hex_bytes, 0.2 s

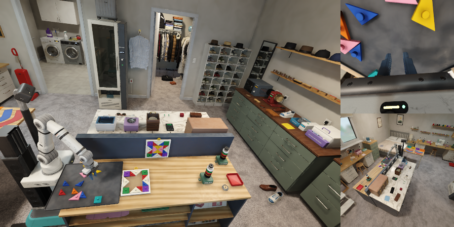R -478 1174 797, 13 99 -5, 43 -1 90, 26. Base. Camera 1255, 7 53 85, 99 -13 0

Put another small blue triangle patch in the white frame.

9B066E7E88157C489BC2D800800800
